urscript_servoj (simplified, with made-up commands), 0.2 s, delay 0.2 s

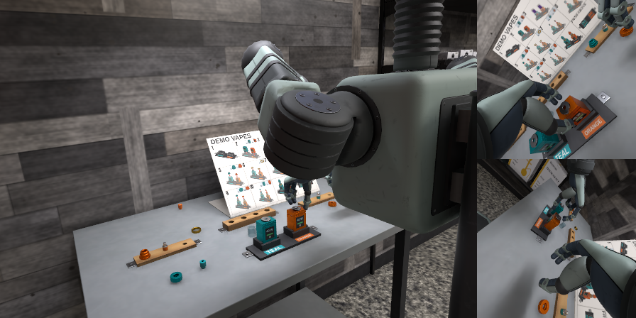R joints 128 66 34 115 32 -22 -114, 413 -249 113, 0 0 -100, 27 96 0, 40, tips 13 13 105, 20 66 106, 5 66 106, -8 34 55. L joints 117 -17 61 115 71 19 43, 394 -50 107, 1 0 -100, -100 -3 -1, 40, tips 13 -13 105, 20 -66 106, 6 -66 105, -8 -34 55. Torso joints 806. Base. Camera -240 497 451, 85 -48 -24, -50 -86 -7
right: servoj([2.2341, 1.1547, 0.5853, 2.0073, 0.5528, -0.3885, -1.9905])
right: rq_move(128)
right: set_thumb([0.013, 0.013, 0.105])
right: set_index([0.020, 0.066, 0.106])
right: set_middle([0.005, 0.066, 0.106])
right: set_ring([-0.008, 0.034, 0.055])
left: servoj([2.0492, -0.2887, 1.0663, 2.0089, 1.2402, 0.3385, 0.7424])
left: rq_move(128)
left: set_thumb([0.013, -0.013, 0.105])
left: set_index([0.020, -0.066, 0.106])
left: set_middle([0.006, -0.066, 0.105])
left: set_ring([-0.008, -0.034, 0.055])
set_torso([0.806])
set_base([0.000, 0.000, 0.0000])

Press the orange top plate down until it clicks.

right: servoj([2.2329, 1.1533, 0.5858, 2.0060, 0.5518, -0.3889, -1.9898])
right: rq_move(127)
left: servoj([2.0462, -0.3235, 1.0777, 2.0350, 1.2615, 0.3284, 0.8026])
left: rq_move(127)
left: set_thumb([0.013, -0.012, 0.105])
set_base([0.000, 0.000, -0.0002])
